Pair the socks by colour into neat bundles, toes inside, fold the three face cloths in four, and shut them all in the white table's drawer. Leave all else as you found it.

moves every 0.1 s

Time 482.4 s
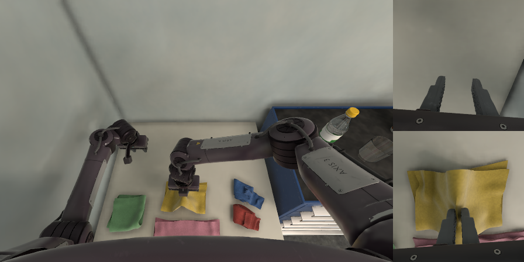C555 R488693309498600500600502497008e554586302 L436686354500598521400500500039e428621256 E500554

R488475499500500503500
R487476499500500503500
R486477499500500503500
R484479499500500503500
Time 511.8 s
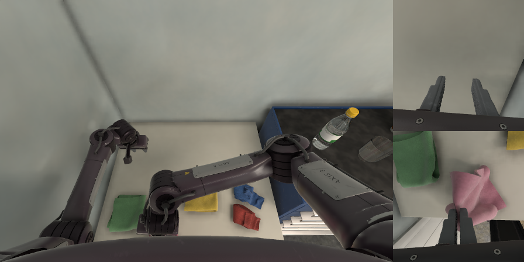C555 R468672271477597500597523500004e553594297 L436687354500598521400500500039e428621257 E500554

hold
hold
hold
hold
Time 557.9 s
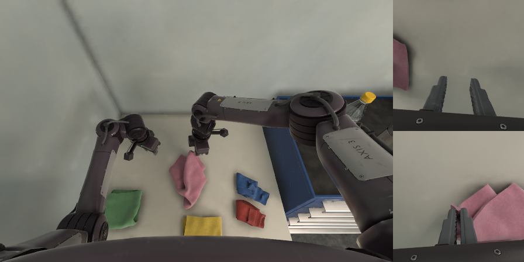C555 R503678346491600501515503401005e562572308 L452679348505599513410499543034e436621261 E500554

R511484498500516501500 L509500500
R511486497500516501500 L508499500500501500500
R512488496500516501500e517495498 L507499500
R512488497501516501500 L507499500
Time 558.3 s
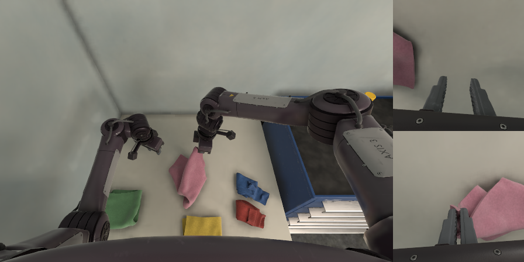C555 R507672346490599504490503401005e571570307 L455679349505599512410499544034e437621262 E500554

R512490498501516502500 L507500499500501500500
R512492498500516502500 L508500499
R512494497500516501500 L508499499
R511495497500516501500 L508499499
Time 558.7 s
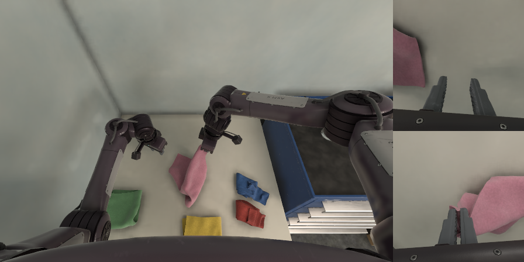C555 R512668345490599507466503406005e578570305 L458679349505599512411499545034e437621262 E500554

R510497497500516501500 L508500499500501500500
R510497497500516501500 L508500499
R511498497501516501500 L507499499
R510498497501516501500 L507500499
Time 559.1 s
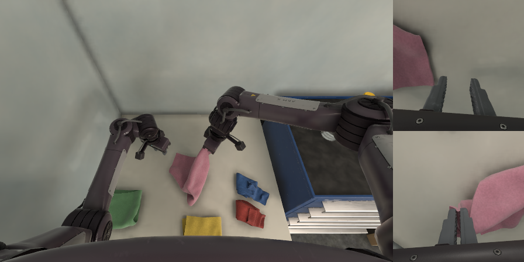C555 R517667344490599511443503418005e584572303 L462679349505599512411499546034e438621263 E500554

R510499497500516501500 L508500499
R510498498500516501500 L508500499
R510498498500516501500e506501497 L507500499
R509498497500516501500e505500498 L507500498500501500500
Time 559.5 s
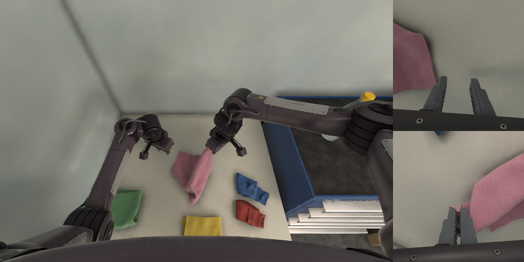C555 R521667344491599513425502434005e588573301 L465680349505599512411499546034e438621263 E500554

R509499497500516501500 L507500498
R509499497500516501500 L507500499
R510499497500517501500 L507500499
R510499497500516501500 L507500499
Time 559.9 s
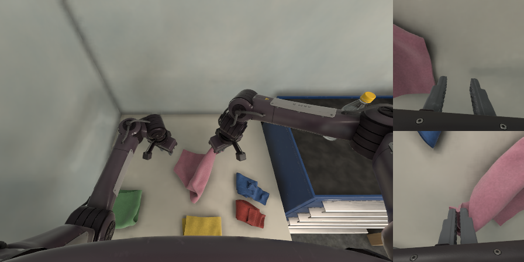C555 R525666343493599515411501455005e591574299 L468680349505599512411499546034e439621264 E500554

R510499497501516500500 L507500499
R509499498501515500500 L506500499500501499500
R505499498500509501500 L504499499
hold
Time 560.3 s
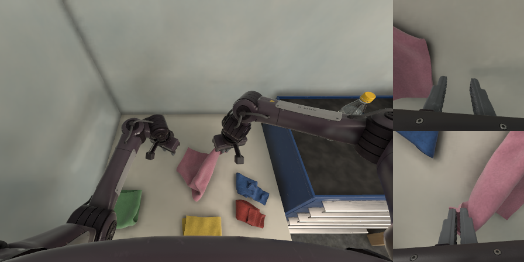C555 R529666342496599516403500474005e594575297 L471680349506599512412500547034e440621264 E500554

hold
hold
hold
R499499499
R498499500 L499500498
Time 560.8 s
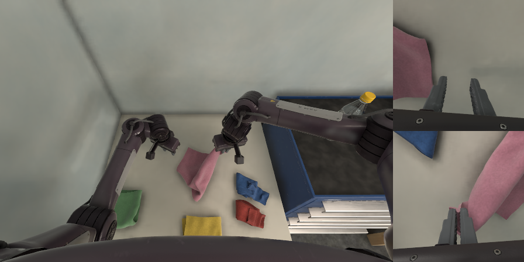C555 R529666342495599516403500474005e594575297 L471680349506599512412500547034e440621264 E500554

R498499500
hold
L499499499
hold
L501499499
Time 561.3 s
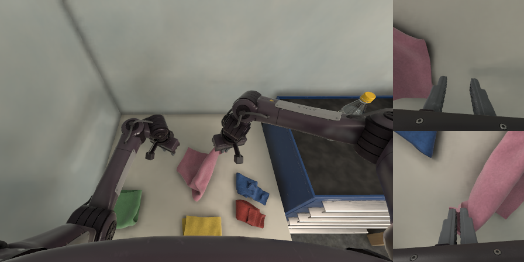C555 R528666343495599516403500474005e593575297 L471680349506599512412500547034e440621264 E500554

R501501499500501503500 L509501502501499500500
R503504499499501506500 L518503505
R505506498498501507500 L522504505500499500500
R506505499499501507500 L524504506500498500500
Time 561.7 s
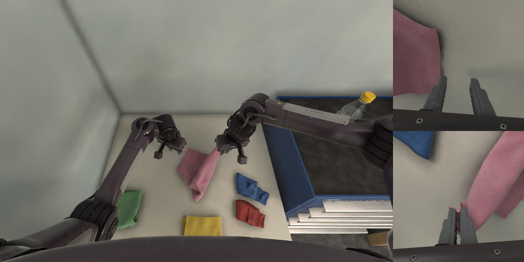C555 R530668343488598514403491475005e597576295 L478682352506599512411500546034e441619267 E500554

R505505499499501508500 L524504506
R504505498499501508500 L523504505500499500500
R504504499499501508500 L522503506500499500500
R504504499499500508500 L523503506501499500500
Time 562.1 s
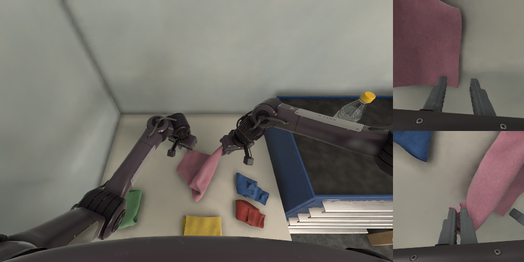C555 R532670343476596513405479477005e602577290 L489684355505599512410500544034e445617272 E500554

R504505499498500507500 L523504506501498500500
R504504499498501507500e505500495 L521504505
R503502499499501505500 L513502503
L504500500
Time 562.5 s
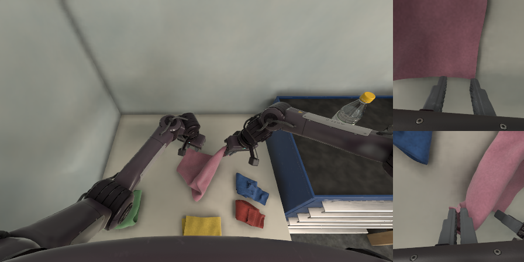C555 R533672342468594511407471478005e605578287 L496686357505599512409499542034e449614276 E500554

hold
R498499499
hold
hold
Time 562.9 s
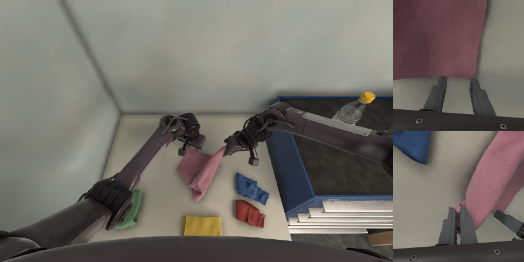C555 R533672343468594511407471478005e605578287 L496686357505599513409499542034e449614277 E500554

L499504498499499500500
L499508497
L499509496499499500500
L498509496
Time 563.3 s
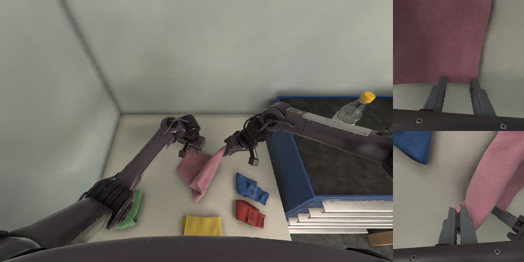C555 R533672343468594511407471478005e605578287 L496690356505599511409500541034e449614277 E500554

L498505497500499500500
hold
hold
hold
L499504499
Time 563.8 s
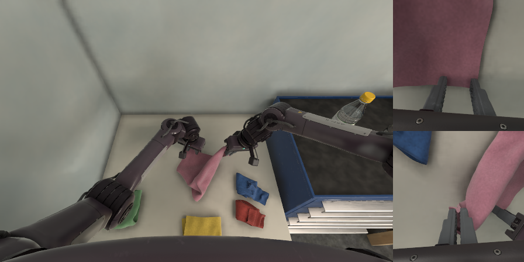C555 R533672343468594511407471478005e605578287 L496691356504599511408500540034e449614277 E500554

L499507499
L499505499
hold
hold
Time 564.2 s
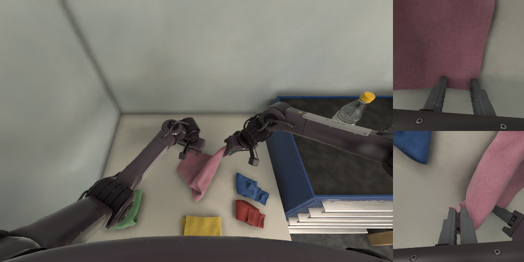C555 R533672343468594511407471478005e605578287 L496693356504599511409500540034e450613278 E500554

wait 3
L499502499
hold
hold
L499501498500500500492
L501501497
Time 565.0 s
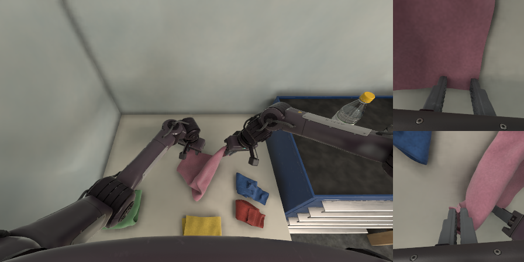C555 R533672343468594511407471478005e605578288 L496693356504599511409500541034e450613278 E500554

L502502497500500500490
L502502497
L502501497500500500490
L502502496500500500490
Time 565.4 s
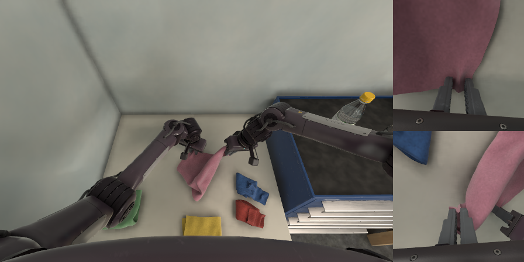C555 R533672343468594511407471478005e605578287 L497693356504599511409499541014e450613278 E500554

L501502496500500500496
L502502496
L502502496500500500497
L502502496
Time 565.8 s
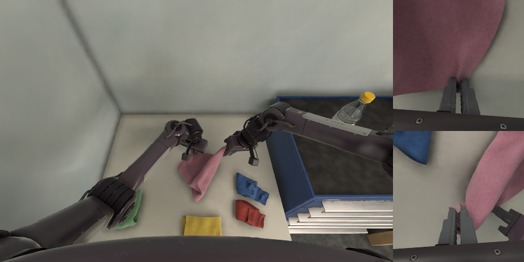C555 R533672343468594511407471478005e605578287 L499693355504599511409499541006e451613277 E500554

hold
L500503497
hold
hold
L499502497
hold
hold
hold
L499503497
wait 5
L499502497
hold
L499503498
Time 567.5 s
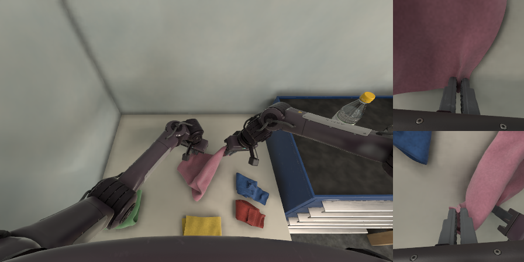C555 R533672343468594511407471478005e605578287 L499693355504599511409499541006e451613277 E500554

hold
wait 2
L499502497
hold
hold
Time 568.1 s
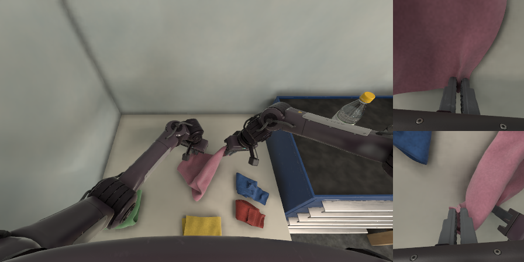C555 R533672343468594511407471478005e605578287 L499693355504599511409499541006e451613277 E500554

L499503497
hold
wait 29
R499497499501501499500 L495491497500498499500
R498495500502502498500 L491479496501496499500
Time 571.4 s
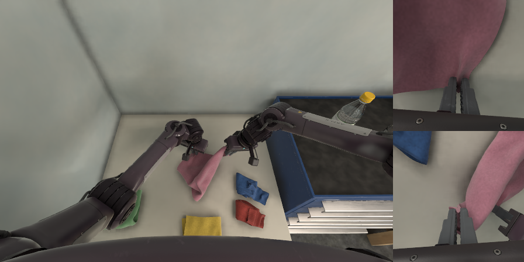C555 R533672343469594512407472478005e605578287 L498692355504599511408499540006e450614276 E500554

R497493500502503498500 L488473497502495499500
R497492500502503498500 L488473496503495499500
R496490501503503497500 L487474497503494500500
R494489503504504496500 L485475497503494500500
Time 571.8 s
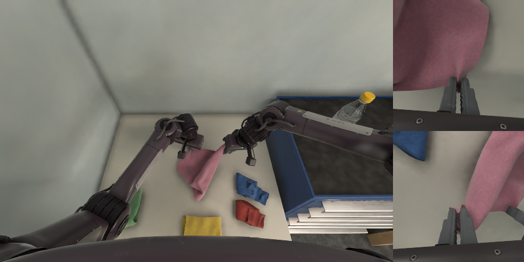C555 R532669343473595516405476481005e605577288 L493680354504599516405499532006e447618270 E500554

R492488504504504496500 L484475498504493499500
R491487504504504496500 L483476497504493499500
R489485505504504496500 L482476497504493499500
R489484505503504496500 L482476498504494499500
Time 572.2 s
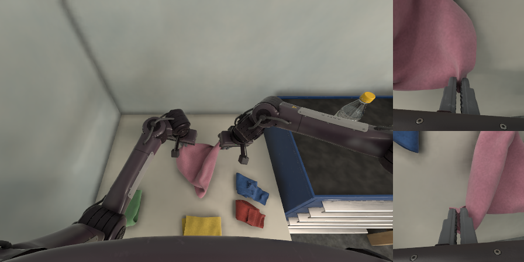C555 R529663346480595524403482486005e603576290 L486669353504597522402499522006e445621263 E500554

R489483506503504497500 L483476499504494499500
R490483506504504497500 L485476500505494500500
R490482506505504496500e489494511 L485475501505494500500
R489481506505503496500e488492512 L485475501505495499500
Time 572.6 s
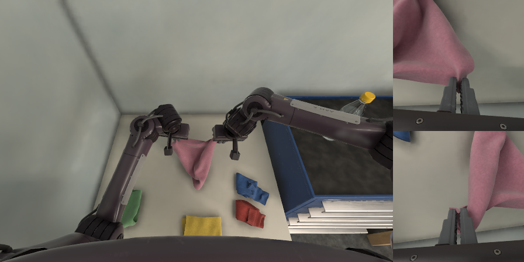C555 R524656349486594530401488491005e599574294 L479659353502595530401498513006e445623258 E500554

R488480507505503497500 L485475502505496499500
R488479508505504497500 L485474503505495499500
R488478508504504496500 L486474503505495499500
R488476509504503496500 L487474503505496499500
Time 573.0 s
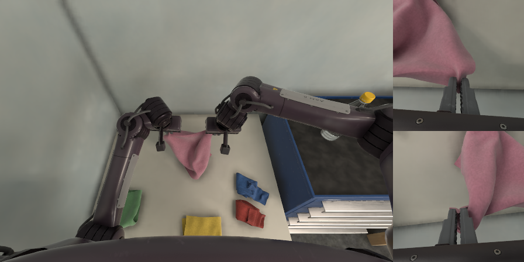C555 R519647353492592538400493496005e593571299 L473648355502593537400500506006e446624256 E500554

R487475509505503497500 L487474504505495499500
R488476509505503497500 L488475505505495499500
R492486505503502498500 L492484503
R497495501
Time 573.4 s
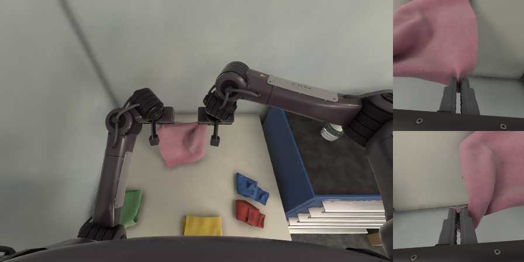C555 R515638357497590544400497499005e586568303 L469638357501590543400501500006e447623256 E500554

L500499499501500501500
R501499499
hold
hold
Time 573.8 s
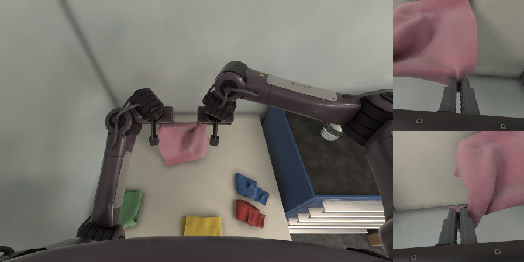C555 R514638357497590544400497499005e586568303 L468638357500590543400500500006e446623256 E500554

R500498498 L500498499
R500492498e499490501 L500492499e502491504
R500483499e499481501 L500483499e502482504
R500476499e499478501 L500476498e502478503
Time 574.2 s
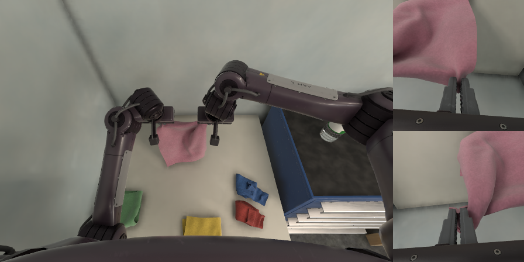C555 R514637356497590544400497499005e586567303 L469638357500590543400500500006e447623257 E500554

R500473498e499478501 L500473498e504478503
R500476499e499479501 L500476499e502479503
R500480499e498481501 L500480499e500479503
R500482499e498482500 L499483499e498480502
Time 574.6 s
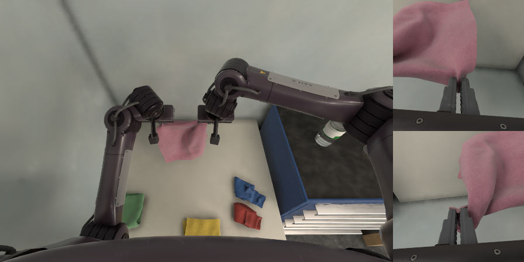C555 R514636357497590544400497499005e586567304 L469636357500590543400500500006e448623257 E500554

R500486499e499483500 L499486499e494480501
Le495488501
hold
hold
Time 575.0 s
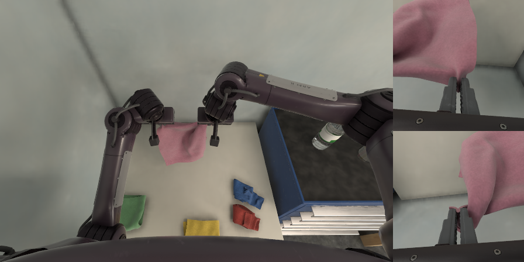C555 R515638357497590543400497499005e586567303 L468638357500590543400500500006e447623257 E500554

hold
R500498499
hold
hold
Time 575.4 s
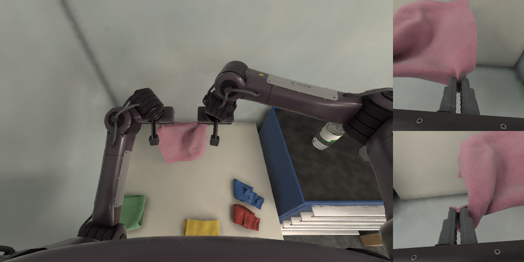C555 R515638357497590544400497499005e586567303 L468638357500590543400500500006e447623257 E500554

hold
hold
hold
hold
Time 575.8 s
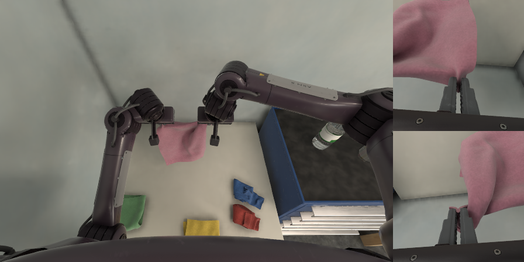C555 R515638357497590544400497499005e586567303 L468638357500590543400500500006e447623257 E500554

hold
hold
hold
hold
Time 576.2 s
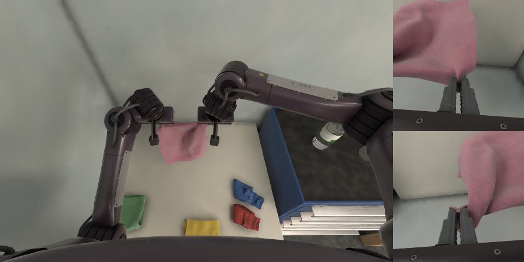C555 R515638357497590544400497499005e586567303 L468638357500590543400500500006e447623257 E500554

hold
hold
hold
hold
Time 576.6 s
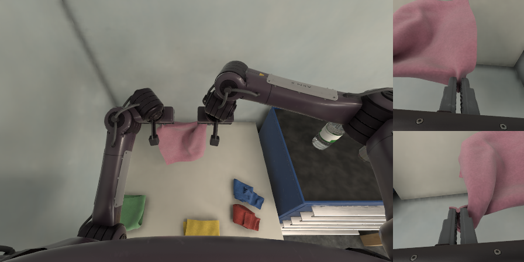C555 R514638357497590544400497499005e586567303 L468638357500590543400500500006e447623257 E500554

hold
hold
hold
hold
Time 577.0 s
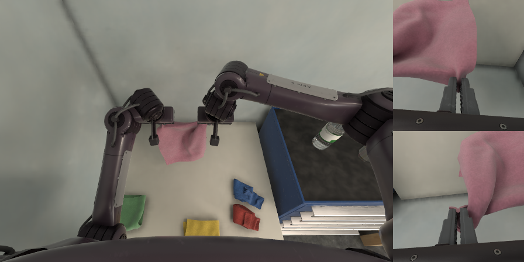C555 R514638357497590544400497499005e586567303 L468638357500590543400500500006e447623257 E500554

hold
hold
hold
hold
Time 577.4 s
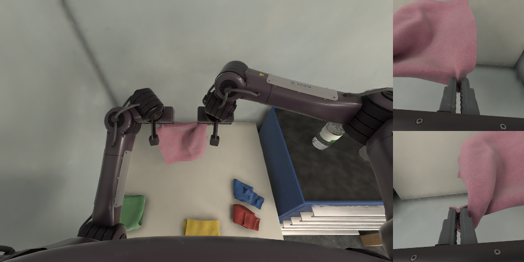C555 R514638357497590544400497499005e586567303 L468638357500590543400500500006e447623257 E500554

hold
hold
hold
hold
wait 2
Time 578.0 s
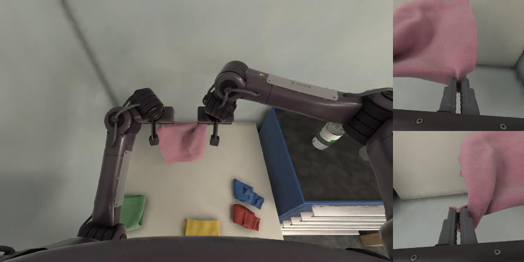C555 R515638357497590544400497499005e586567303 L468638357500590543400500500006e447623257 E500554

hold
hold
hold
hold
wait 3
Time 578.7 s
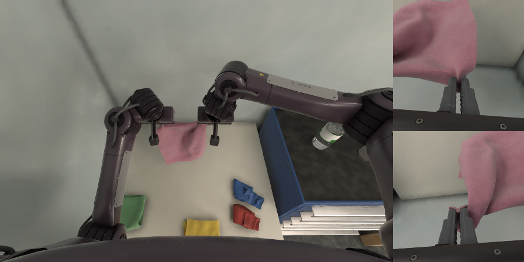C555 R515638357497590544400497499005e586567303 L468638357500590543400500500006e447623257 E500554

hold
hold
R499497528502501499500 L502497528502500500500
R499496550503501497500 L502496550504500500500
R499508526501501498500 L499507526501500500500
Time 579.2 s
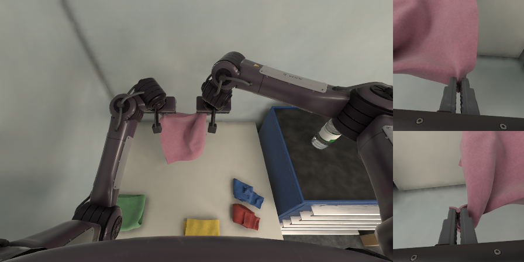C555 R514637370500589546400500500005e581566306 L469638370500589546400500500006e443620266 E500554

R499524484497500499500 L499524484497500499500
R500542449492500500500e505519493 L501542449492500499500
R501556432487500500500e503526491 L501556432487500500500
R500565428484500500500e499530490 L500565429484500501500
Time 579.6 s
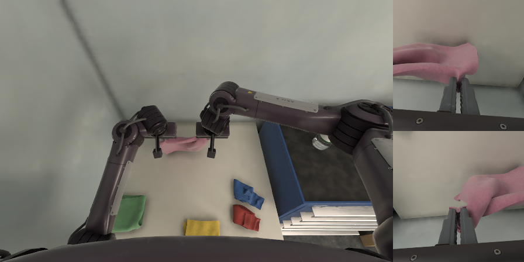C555 R514659348500595532400500500005e582574303 L469659348501595532400501500006e442624253 E500554

R499568432482500500500 L499568432482500500500
R499566435482500500500 L499566435482500500500
R499563434483500501500 L500563435483500500500
R499555436486500501500e496527485 L500555437486500500500
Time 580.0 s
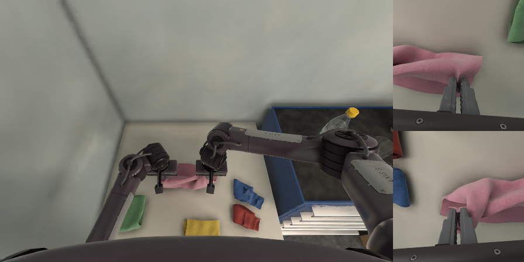C555 R514687318500600506400500500005e581589296 L469688318501600506400501500006e440626235 E500554

R500546440489500500500 L500546440488500500500
R500534449491500500500 L500535448491500500500
R500525459492500500500 L500525459493500500500
R500512478 L500513478496500500500
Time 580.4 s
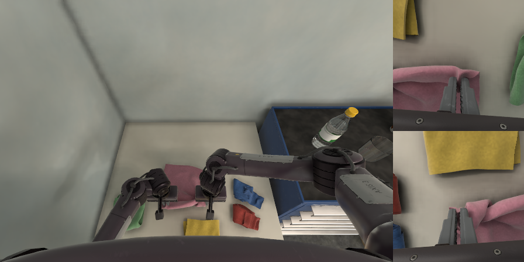C555 R514702299500600493400500500005e579598291 L470702299500600494400500500006e436625226 E500554

R500504493 L500504494
hold
hold
hold
